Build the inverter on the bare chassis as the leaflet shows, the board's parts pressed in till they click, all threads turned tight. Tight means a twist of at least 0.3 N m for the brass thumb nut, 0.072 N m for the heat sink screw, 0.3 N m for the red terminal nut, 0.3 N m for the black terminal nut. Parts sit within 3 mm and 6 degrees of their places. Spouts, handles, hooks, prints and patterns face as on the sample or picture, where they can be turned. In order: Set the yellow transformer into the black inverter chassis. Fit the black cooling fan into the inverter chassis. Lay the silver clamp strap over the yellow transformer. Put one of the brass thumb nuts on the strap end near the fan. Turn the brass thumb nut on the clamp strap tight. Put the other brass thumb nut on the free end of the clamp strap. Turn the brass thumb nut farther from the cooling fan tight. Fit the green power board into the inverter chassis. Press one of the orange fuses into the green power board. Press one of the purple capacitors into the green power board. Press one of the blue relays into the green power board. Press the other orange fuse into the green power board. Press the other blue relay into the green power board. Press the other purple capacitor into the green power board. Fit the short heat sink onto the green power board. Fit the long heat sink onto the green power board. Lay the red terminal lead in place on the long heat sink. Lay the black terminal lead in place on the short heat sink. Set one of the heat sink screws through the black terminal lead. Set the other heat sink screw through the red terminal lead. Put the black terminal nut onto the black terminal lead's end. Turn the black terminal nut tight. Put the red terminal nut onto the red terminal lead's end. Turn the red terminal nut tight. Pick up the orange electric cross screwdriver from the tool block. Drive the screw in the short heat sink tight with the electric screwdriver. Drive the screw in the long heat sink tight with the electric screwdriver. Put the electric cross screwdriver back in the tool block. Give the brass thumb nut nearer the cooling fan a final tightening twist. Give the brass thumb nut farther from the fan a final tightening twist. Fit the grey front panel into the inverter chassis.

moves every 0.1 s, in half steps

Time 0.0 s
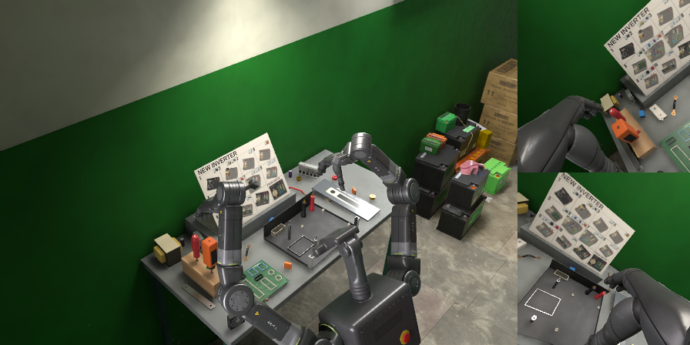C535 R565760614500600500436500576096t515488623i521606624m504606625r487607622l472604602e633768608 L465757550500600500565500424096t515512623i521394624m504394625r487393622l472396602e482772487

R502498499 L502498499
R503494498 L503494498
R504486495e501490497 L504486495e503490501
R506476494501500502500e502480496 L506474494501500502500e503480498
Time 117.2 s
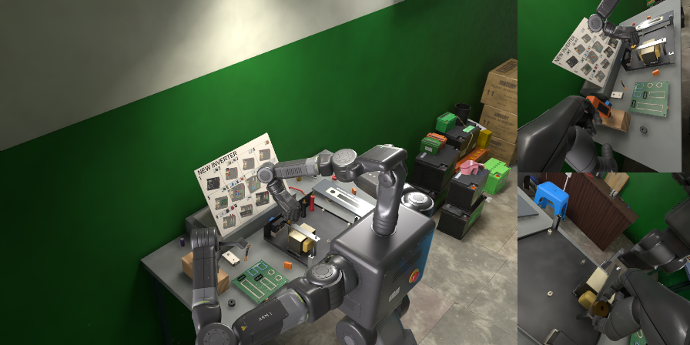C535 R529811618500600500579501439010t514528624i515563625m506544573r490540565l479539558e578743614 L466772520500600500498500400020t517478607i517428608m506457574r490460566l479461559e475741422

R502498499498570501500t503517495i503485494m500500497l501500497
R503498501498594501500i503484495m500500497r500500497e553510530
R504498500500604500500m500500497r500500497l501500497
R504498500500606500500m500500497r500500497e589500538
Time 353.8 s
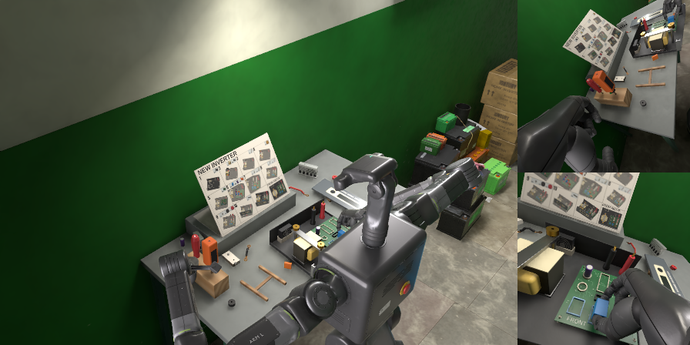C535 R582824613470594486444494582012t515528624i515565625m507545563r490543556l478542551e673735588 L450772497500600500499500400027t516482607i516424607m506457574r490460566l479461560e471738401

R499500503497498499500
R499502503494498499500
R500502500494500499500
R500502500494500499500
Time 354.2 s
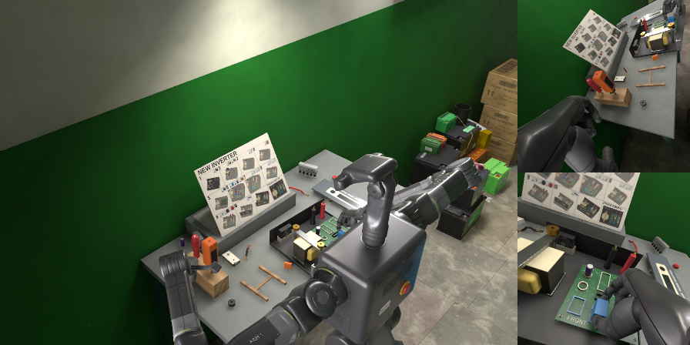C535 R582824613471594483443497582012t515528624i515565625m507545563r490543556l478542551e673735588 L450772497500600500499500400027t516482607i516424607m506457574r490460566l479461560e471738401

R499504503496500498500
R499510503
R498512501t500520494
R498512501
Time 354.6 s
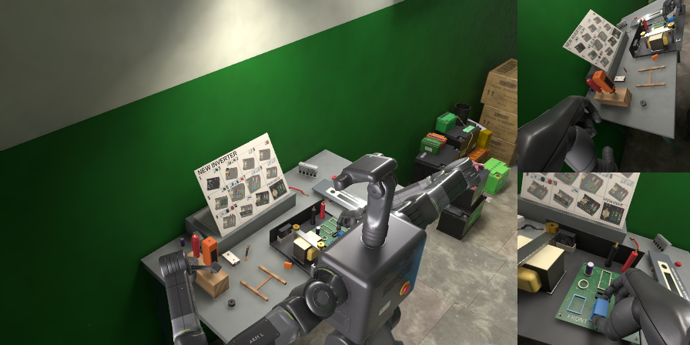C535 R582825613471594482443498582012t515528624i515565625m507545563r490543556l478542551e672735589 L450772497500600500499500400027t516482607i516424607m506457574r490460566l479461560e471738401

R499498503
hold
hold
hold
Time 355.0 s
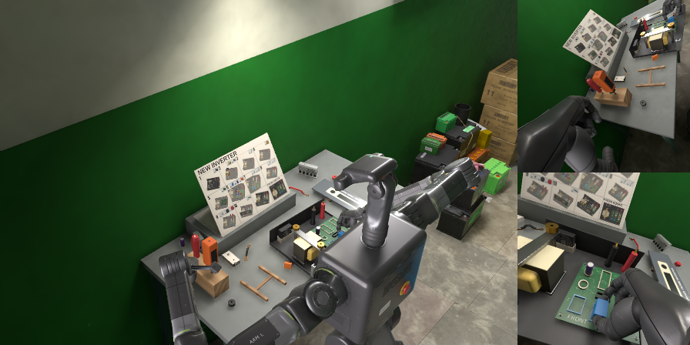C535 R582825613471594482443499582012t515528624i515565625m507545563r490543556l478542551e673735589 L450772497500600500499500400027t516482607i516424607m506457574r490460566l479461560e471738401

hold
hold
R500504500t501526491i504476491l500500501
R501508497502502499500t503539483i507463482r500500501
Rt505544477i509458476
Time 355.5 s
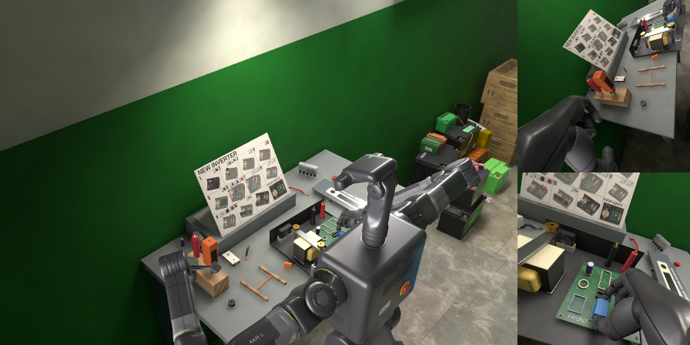C535 R582826613471594483443498582011t514529624i515565625m507545563r490543556l478542551e672735589 L450772497500600500499500400027t516482607i516424607m506457574r490460566l479461560e471738401

R500506500t505544477
Ri508457475r500500499
Ri509456475l501500499
hold
R499510503
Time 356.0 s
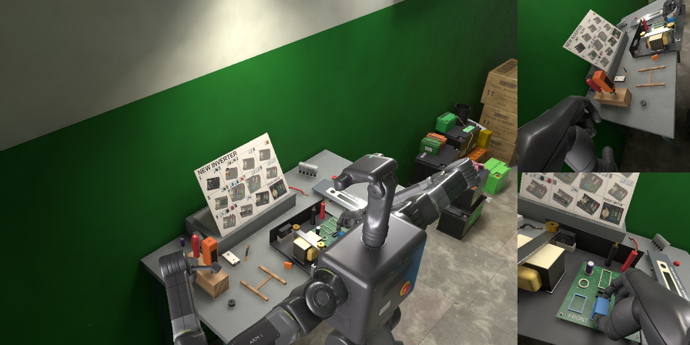C535 R582826612472594483444498583010t514530624i515566625m507545563r490543556l478542551e672735589 L450772496500600500499500400027t516482607i516424607m506457574r490460566l479461560e471738401

R499514503
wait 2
Rt505541479
hold
R500512504
R503516505
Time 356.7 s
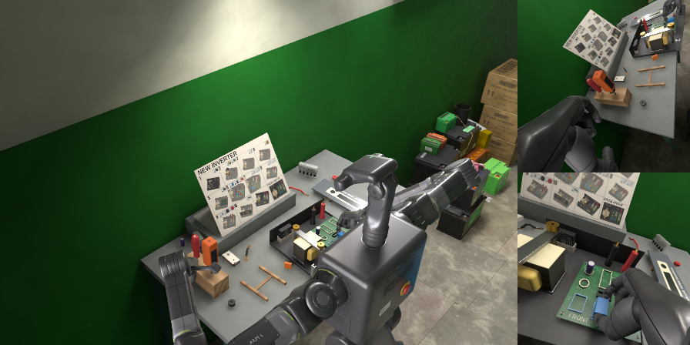C535 R582826612471594483443498582010t515530624i515566625m507545563r490543556l478542551e672736589 L450772496500600500499500400027t516482607i516424607m506457574r490460566l479461560e471738401

R504520507
Rt506542478
hold
hold
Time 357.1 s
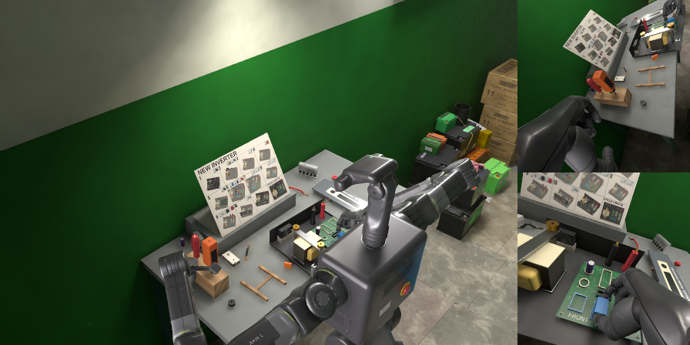C535 R582826612471594483443497582010t516530624i515566625m507545563r490543556l478542551e672736589 L450772496500600500499500400027t516482607i516424607m506457574r490460566l479461560e471738401

R504522507
R505524508
R505524508
hold
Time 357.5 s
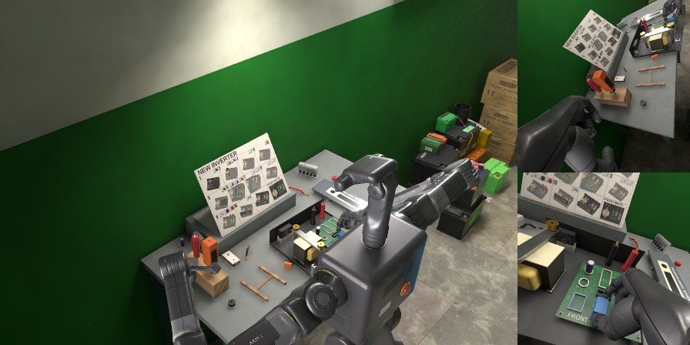C535 R582827613471594483443497582010t517530624i516566625m507545563r490543556l478542551e672736590 L450772496500600500499500400027t516482607i516424607m506457574r490460566l479461560e471737401

hold
R505526508
R508528509
R505524508
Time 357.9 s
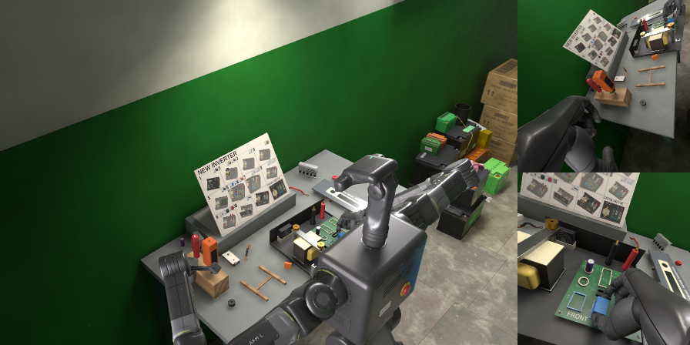C535 R583828613471594483443497582010t518530624i516566625m507545563r490543556l478542551e672736590 L450772496500600500499500400027t516482607i516424607m506457574r490460566l479461560e471737401

hold
hold
hold
R505518508t502534485i506465484
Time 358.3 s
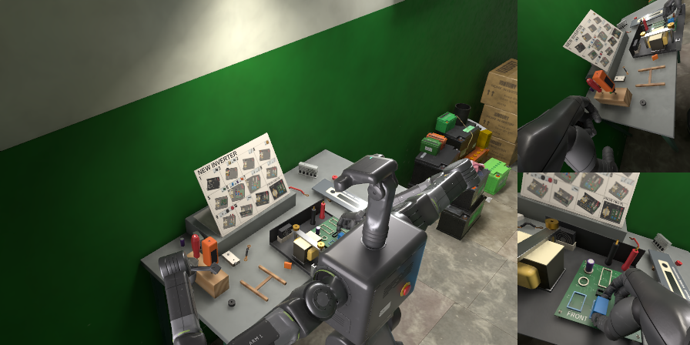C535 R583828613471594483443497582010t518530624i516566625m507545563r490543556l478542551e672736590 L450772496500600500499500400027t516482607i516424607m506457574r490460566l479461560e471737401

R505514508t500512497i501487497
R505508508t500499500i500501500
R506504506i500502500
Rt499500500i500502500
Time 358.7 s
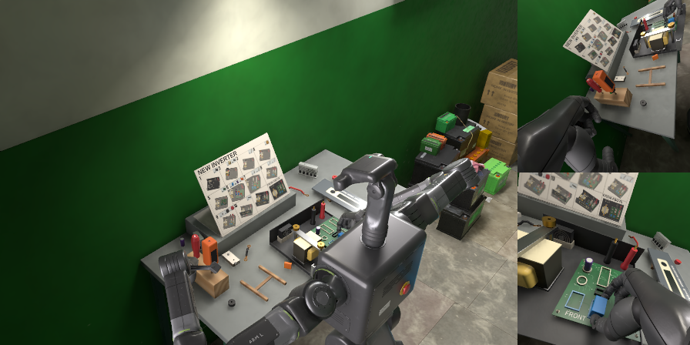C535 R583828614472594483443498582014t519527624i516568625m507545563r490543556l478542551e672736590 L450772497500600500499500400027t516482607i516424607m506457574r490460566l479461560e471738401

Rt499499499i500502500
Rt499495499i500505500m500500502r500499501l500499501
R498498501t498493500i500506500m500499505r500499502
Rt498495500i500504500m500500506r500498506l500499504
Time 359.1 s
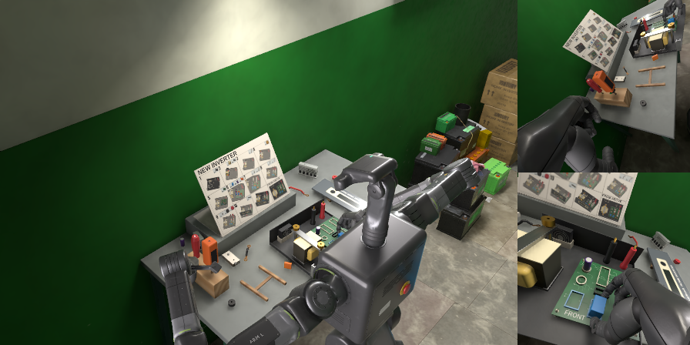C535 R584828614472594483444498583021t518523624i516572625m507544565r490542557l478541551e672736589 L450772497500600500499500400027t516482607i516424607m506457574r490460566l479461560e471738401

R498496501t498498501i500500501m500500506r500499504l501497505
R500478500i499498500m500500506r500497504l501498506
R497456502r500498503
R477442512502500496500t499501500r500499503l500501503
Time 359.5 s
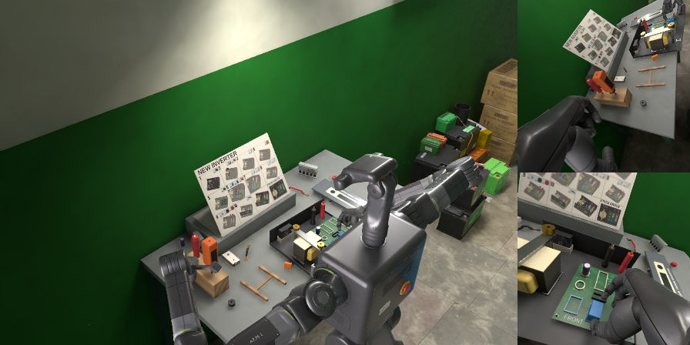C535 R584823614472594483444498583022t516521624i515572625m507544573r490539562l479539558e673733588 L450772497500600500499500400027t516482607i516424607m506457574r490460566l479461560e471738401

R454440525506500491500l500500502
R428456536507498486500
R410476546509498485500m499500501r500501501
R401484549509498485500r500501501
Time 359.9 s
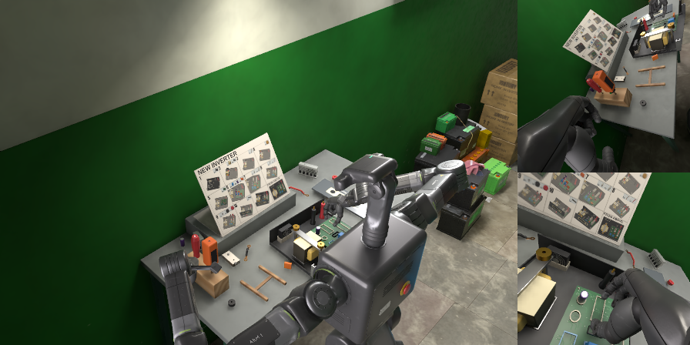C535 R570814621480597488443499582022t515521624i515572625m507544574r490539565l479539559e667741595 L450772496500600500499500400027t516482607i516424607m506457574r490460566l479461560e471738401

R403484548511498484500r500501501
R405484549511498484500r500500501
R405484549511500484500e395554548
R409486547511500484500e391538541
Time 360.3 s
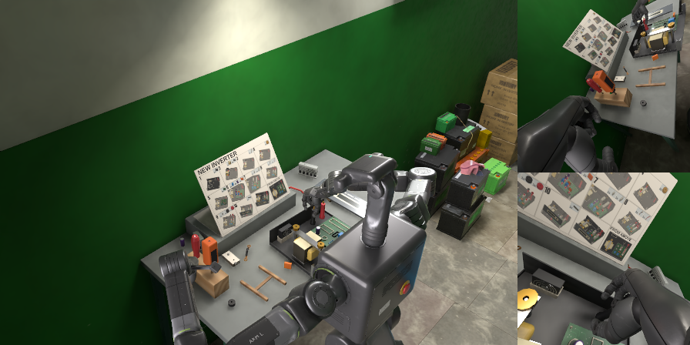C535 R548811633494600495442500581022t515521624i515572625m506544574r490540566l479539560e647756606 L450772497500600500499500400027t516482607i516424607m506457574r490460566l479461560e471738401

R417490541512498485500
R447508525508500490500
R477524512
R496520505
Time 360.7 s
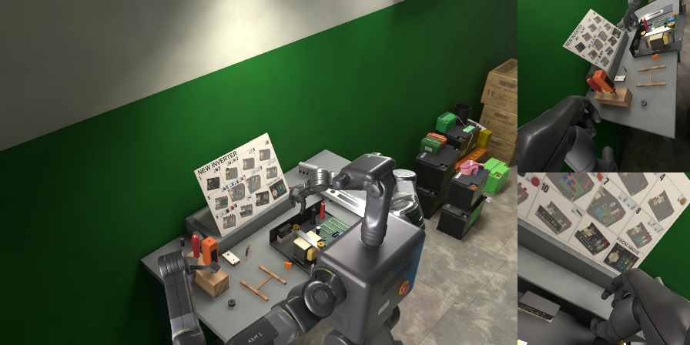C535 R538813638501600499441501581022t515521624i515572625m506544574r490540566l479539560e631761610 L449772497501600500499500400027t516482607i516424607m506457574r490460566l479461560e471738401

hold
hold
hold
hold
hold
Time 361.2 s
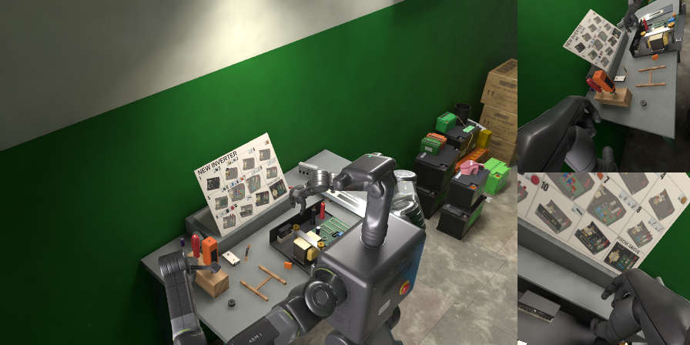C535 R538813638500600500442500581022t515521624i515572625m506544574r490540566l479539560e631762610 L449772497500600500499500400027t516482607i516424607m506457574r490460566l479461560e471738401

R503500498
hold
hold
hold
